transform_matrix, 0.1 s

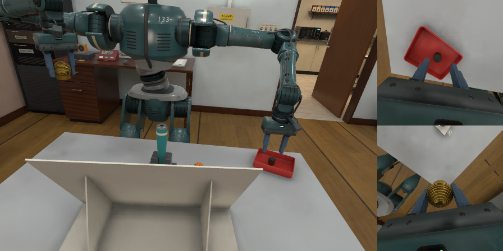R 328 -243 311, 1 1 -100, 79 -62 0, 53. L 319 509 77, 1 -1 -100, 1 -100 1, 50. Base. Camera 1036 227 506, -89 -5 -45, -8 100 5
right matrix: 0.617 0.787 0.009 0.328 0.787 -0.617 0.006 -0.243 0.010 0.004 -1.000 0.311; gripper: 0.053
left matrix: 1.000 0.009 0.010 0.319 0.009 -1.000 -0.007 0.509 0.010 0.007 -1.000 0.077; gripper: 0.050
base: 0.000 0.000 0.000

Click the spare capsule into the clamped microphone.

right matrix: 0.617 0.787 0.010 0.328 0.787 -0.617 0.006 -0.243 0.011 0.004 -1.000 0.311; gripper: 0.044
left matrix: 1.000 0.009 0.009 0.329 0.009 -1.000 -0.008 0.476 0.009 0.008 -1.000 0.107; gripper: 0.052
